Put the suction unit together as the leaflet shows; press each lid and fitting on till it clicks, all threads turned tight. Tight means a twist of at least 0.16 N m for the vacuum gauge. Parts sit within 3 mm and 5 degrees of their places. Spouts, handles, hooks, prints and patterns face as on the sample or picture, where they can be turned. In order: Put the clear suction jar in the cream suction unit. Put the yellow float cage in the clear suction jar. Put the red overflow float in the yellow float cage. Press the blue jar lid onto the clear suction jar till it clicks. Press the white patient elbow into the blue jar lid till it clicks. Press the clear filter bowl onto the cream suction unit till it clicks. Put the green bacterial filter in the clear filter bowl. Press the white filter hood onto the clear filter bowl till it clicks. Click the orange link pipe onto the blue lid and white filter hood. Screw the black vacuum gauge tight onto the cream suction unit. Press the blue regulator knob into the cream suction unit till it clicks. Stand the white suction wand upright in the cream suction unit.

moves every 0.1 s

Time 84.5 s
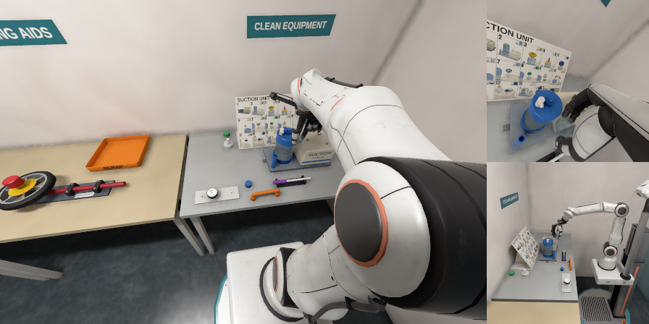C547 R567614393499600499559501580043t522534676i534598678m509598678r485560580l469560572e539532263

R543502535
R542507536
R535514535t500530492m500484494r500501499
R528522533
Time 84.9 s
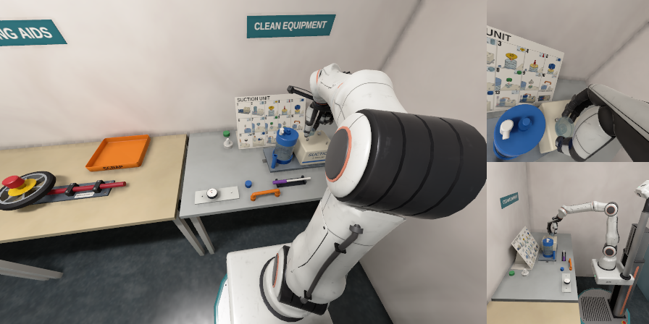C547 R583616408499600499559502580043t522534676i534598678m509598678r485561580l469560572e543534281

R518526526
R510525519
R504516510
R501507504
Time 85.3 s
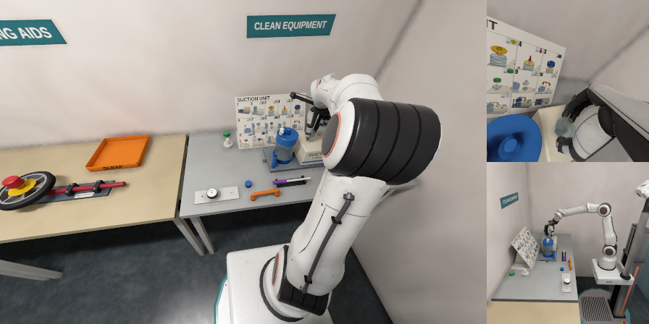C548 R588626417500600499560501580043t521534676i534598678m509598678r486561579l469560572e546537291

R500501500
hold
hold
Rt502531491
hold
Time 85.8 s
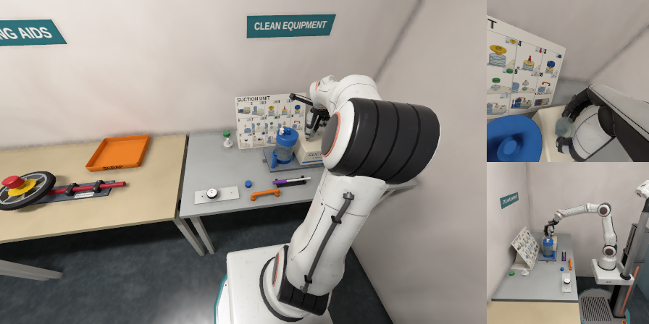C547 R589626417500600500560500580043t521534676i534598678m509598678r486561579l469560572e546537291

R499499499
hold
hold
hold
R500501499
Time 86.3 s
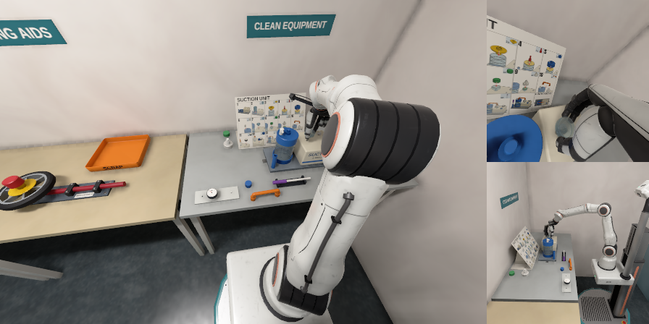C547 R588626417500600500560500580043t521534676i534598678m509598678r486561579l469560572e546537291

R500503499
R500504499
R500504499
R500504499
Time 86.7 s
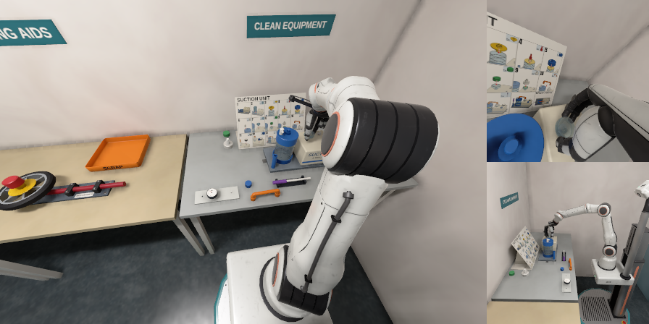C547 R588629418500600500560500580043t521534676i534598678m509598678r486561579l469560572e546537292

R500504499
R500504499
R500505499t503531492m499483494
R499505499
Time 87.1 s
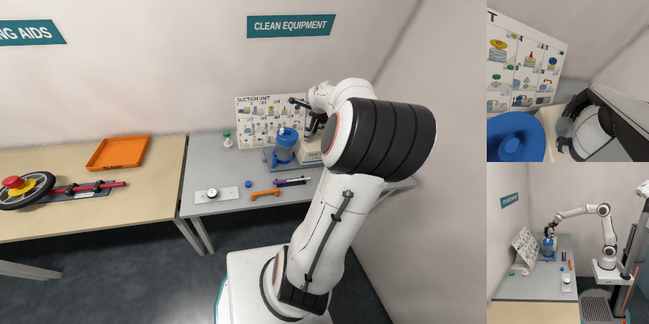C547 R588631418500600500560500580043t521534677i534598678m509598678r486561579l469560572e546537292

R499504499
R500504499
R500504499
R500504499
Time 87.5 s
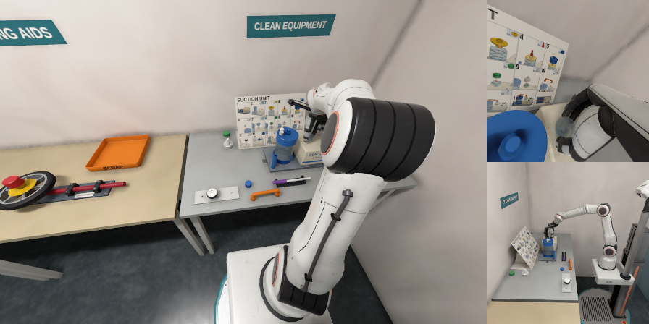C547 R588632418500600500560500580043t521534677i534598678m509598678r486561579l469560572e546537293

R500504499500500501500
R500499499500500500500
hold
hold
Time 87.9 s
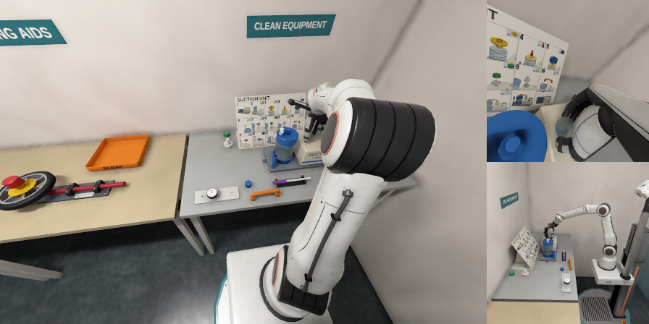C547 R588632418500600500560500580043t521534677i534598678m509598678r486561579l469560572e546537293

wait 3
R500500499t504539488i498482496m499481493
R499503499500500501500t505549482i497477493m499476490
R499506499t505550481i497476493m499475490
R500508499t505551480i497474492m500473489
R500511499
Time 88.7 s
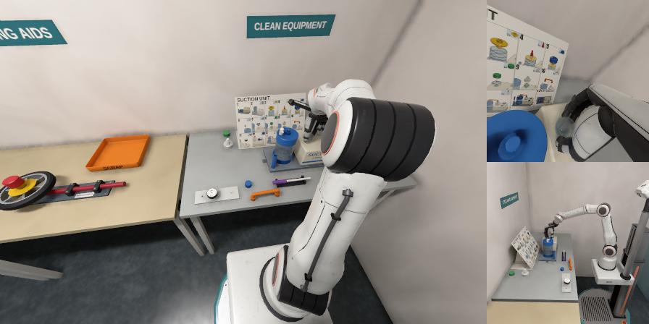C547 R588632418500600501559500580042t521534676i534597678m508597677r486561579l469560572e547537293

R500514499t505551480
R499516499m499474490
hold
hold
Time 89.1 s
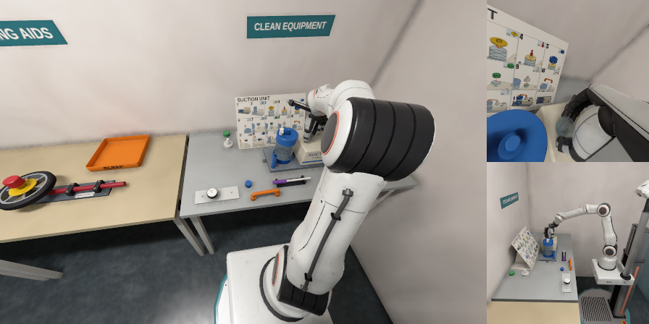C547 R589633418500600501560499580042t521534676i534597678m509597677r486561579l469560572e547537294

R499514499
R499509499
R499504499t504540487i497481495m499480493
R499502499t501514497i499493499m500493498
R499502499t500499500i500501500m500500499
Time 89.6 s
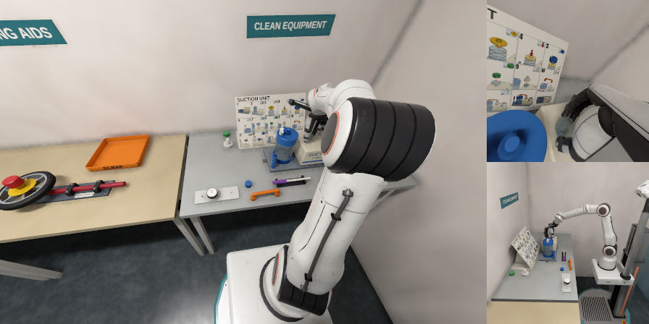C547 R589632418500600500560500580043t521534676i534597678m509598678r486561579l469560572e546537293

Rt500499500m500501500
R499502499t500499500i500501500m500501500
R499501499t500498500i500502500m500502500
Rt500494500i500506500m500505500r500499502l500499502
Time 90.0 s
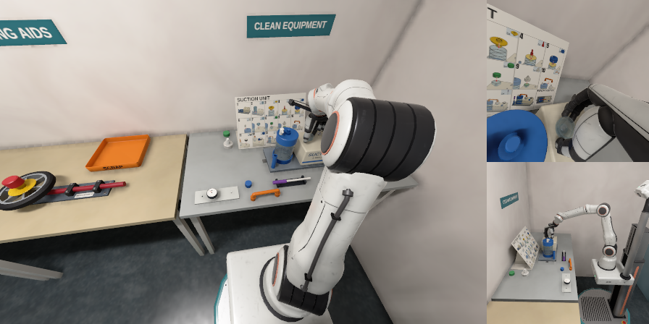C547 R588633417500600500560500580048t521531677i535600678m509600678r486561579l469560572e546537293

Rt500494500i499508500m500507500
Rt500497500i499505500r500497509l501497507
R500497499i499501500m500501500r500498506l502496506
R500489499t500501500r500496506l501498507
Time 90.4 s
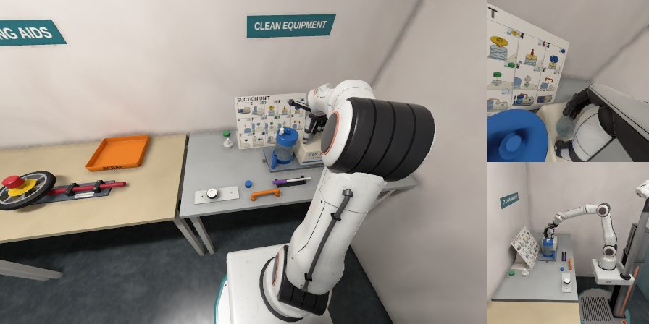C547 R588633417499600500560500580059t521526677i534606678m509607678r486558586l469556578e547537293

R499480501t500498500i500502500m500502500r500498505l500500504
R496472508t500492500i500508500m500509500l500501504
R491468515t500486500i500514500m500514500r500500503
R480467519t500483500i500517500m500517500r500501502l501500502
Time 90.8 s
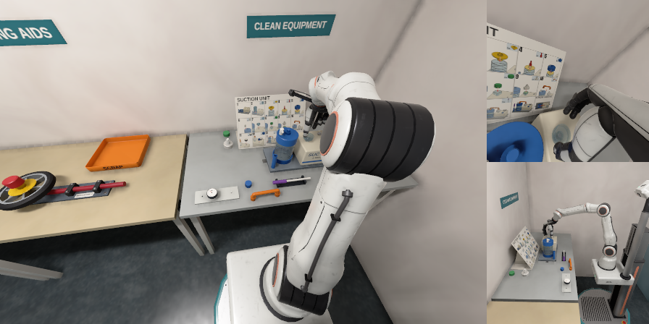C547 R586622421499600500560500580073t521519677i534614678m509614678r486556591l469556583e546537293

R468468518t500482500i500517500m500517500r500501502l501499501
R457474513t501486500i500513500m500513500r500501502l501499501
R451479507
R449485501
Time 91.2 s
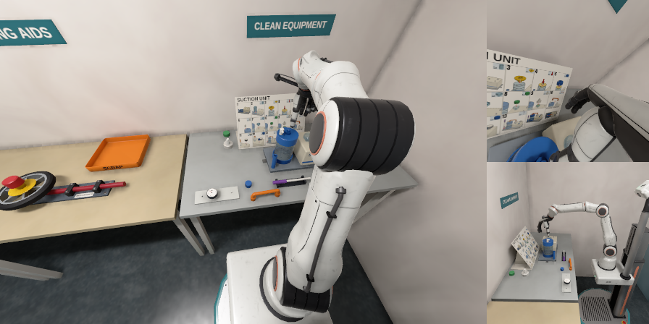C547 R569611427500600500560500580110t521501677i534632678m509632678r486557594l470555585e542538295

R447488498
R447493495
R447495494
R448498494
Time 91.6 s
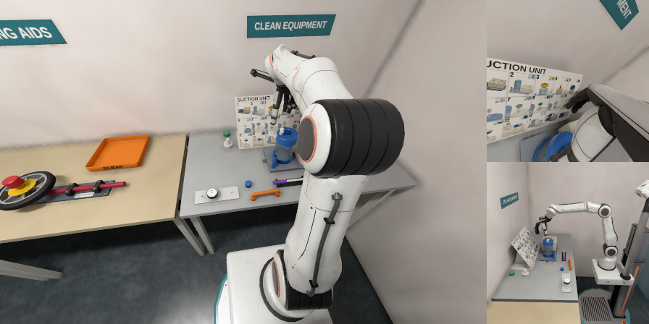C547 R549607426500600501560500580111t522500677i534632678m509632678r486557594l470555585e537537293

R446500494
R447503494
R448505494500500500500
R448508495
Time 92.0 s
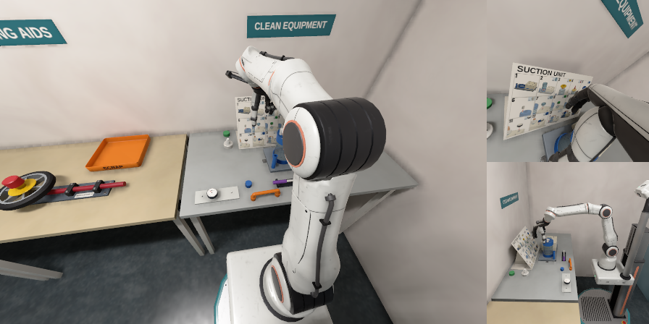C547 R526608424500600501560499580111t522500677i534632678m509632678r486557594l470555585e532537293

R447510497
R449513499
R449515500
R450518502
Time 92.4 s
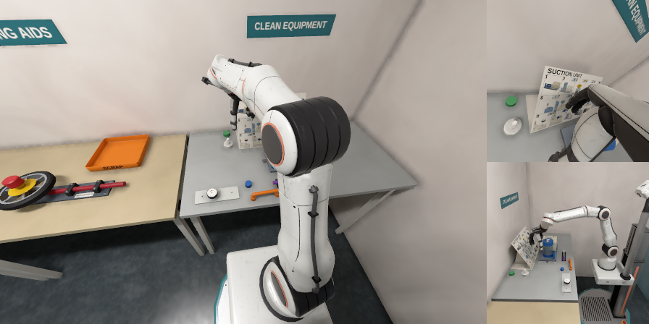C547 R501614423501600501560499580111t522500677i534632678m509632678r486557594l470555585e525540298

R452521506
R456525510
R459528515
R464531520
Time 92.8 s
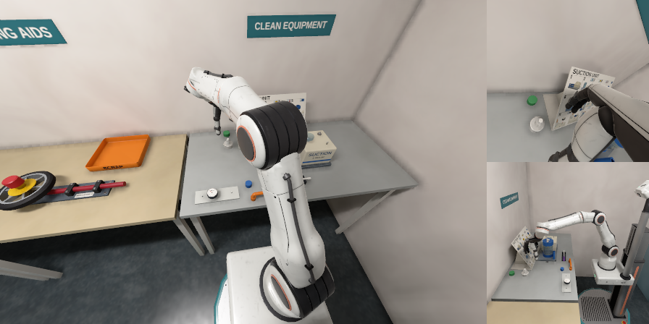C547 R481624427501600500560499580111t522500677i534632678m509632678r486557594l470555585e515547308

R469534524
R476536529
R483536533
R492536537
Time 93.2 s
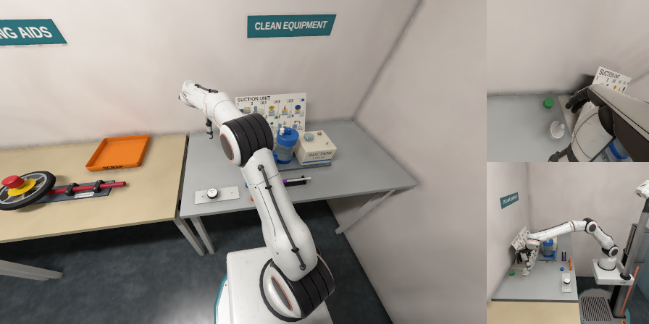C547 R470638437501600500560500580111t522500677i534632678m509632678r486557594l470555585e505562322

R498535539
R502532538
R504528536
R507524531
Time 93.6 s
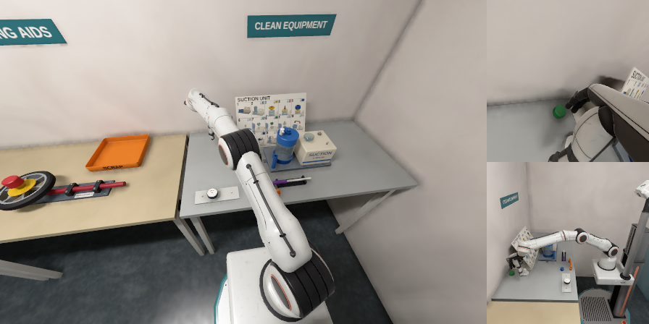C548 R468655455501600499560500580111t522500677i534632678m509632678r486557594l470555585e501583335

R508519527
R506510517
R504502506
hold
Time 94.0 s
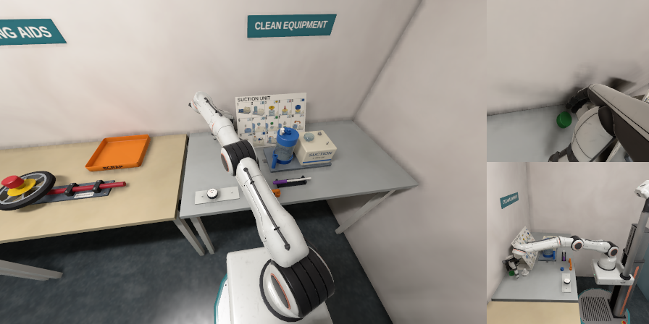C548 R469660462500600500560500580111t522500677i534632678m509632678r486557594l470555585e501595340

hold
hold
hold
R502498500
R503498500
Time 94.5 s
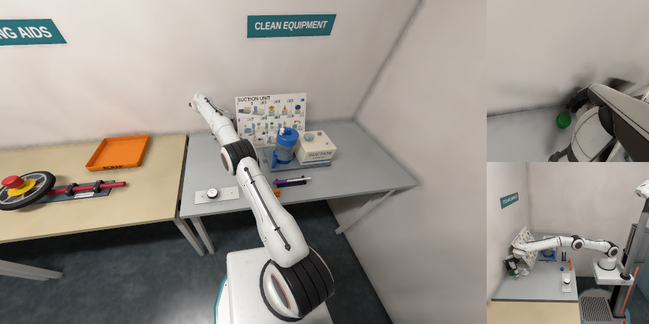C548 R470660463500600501560500580111t522500677i534632678m509632678r486557594l470555585e501595340

R503498499
hold
hold
hold
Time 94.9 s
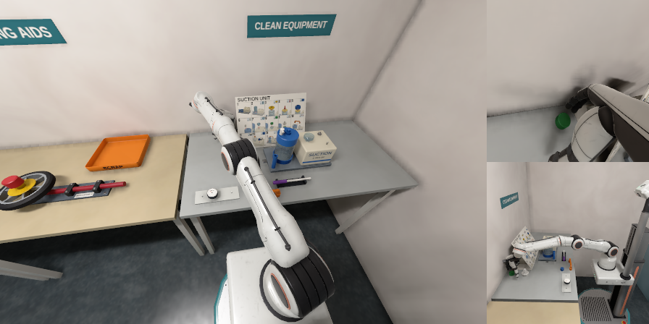C548 R470660463500600501560499580111t522500677i534632678m509632678r486557594l470555585e501594340

R501506499
R500511499
R500512498
R500508499t500503500i500498500m500497500
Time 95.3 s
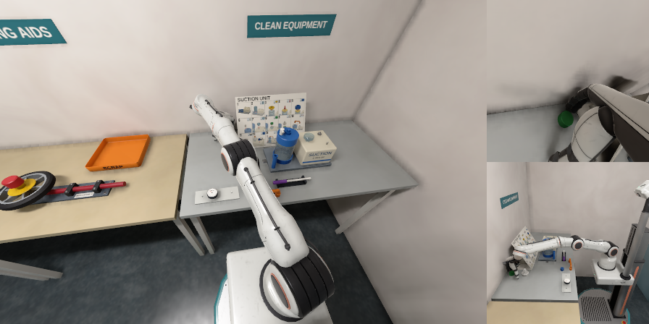C548 R470664463500600500560500580111t522500677i534632678m509632678r486557594l470555585e501595340

R501505499t500505500i500495500m500495500
R501503499t500505500m500495500
Rt499505500i500495500m500495500
Rt499505500i500495500m500495500
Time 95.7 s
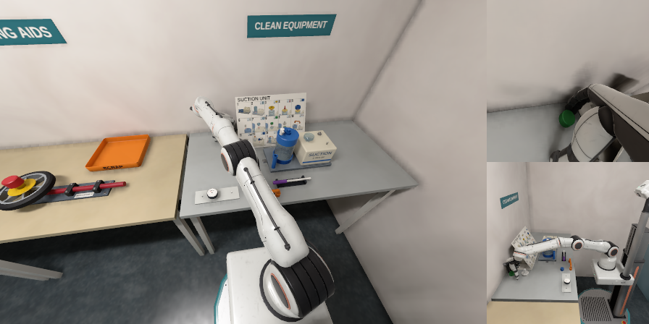C548 R470666463500600501560499580101t522505677i534627678m509627678r486557594l470555585e501595340

R502499499t500505500i500495500m500495500
Rt500505500i500495500m500495500
Rt500505500i500495500m500495500
Rt500505500i500495500m500495500
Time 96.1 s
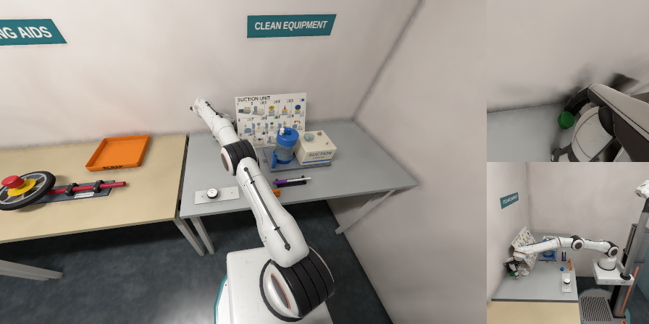C548 R470666463500600501560499580088t521511677i534621678m509621678r486557594l470555585e501595340

Rt500504500i500495500m500495500
Rt500504500i500495500m500495500
Rt500504500i500495500m500495500
Rt500504500i500495500m500495500
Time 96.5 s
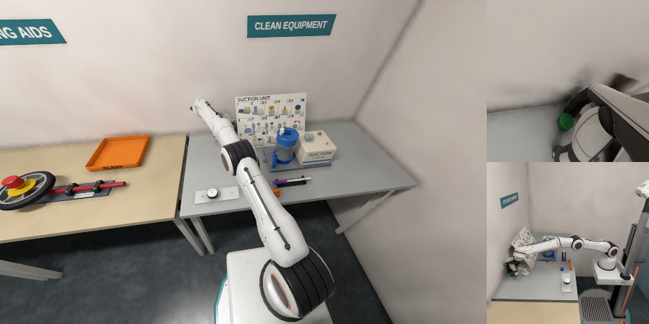C548 R470666463500600501560499580077t521516677i534615678m509614678r486557594l470555585e501595340

Rt500504500i500495500m500495500
Rt500504500i500495500m500495500
Rt500504500i500495500m500495500
Rt500504500i500495500m500495500
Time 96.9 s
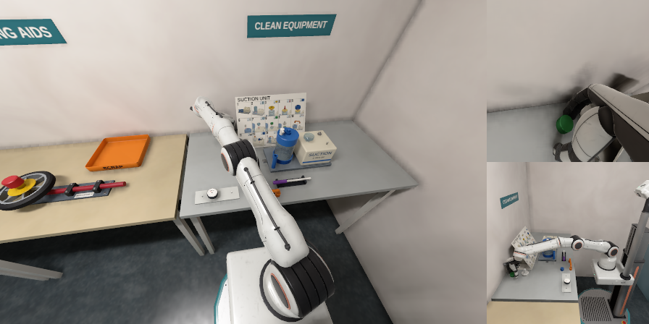C548 R470666463500600501560499580066t521521677i534608678m509608678r486557594l470555585e501595340

Rt500504500i500495500m500495500
Rt500504500i500495500m500495500
Rt500504500i500495500m500495500
Rt500505500i500495500m500495500
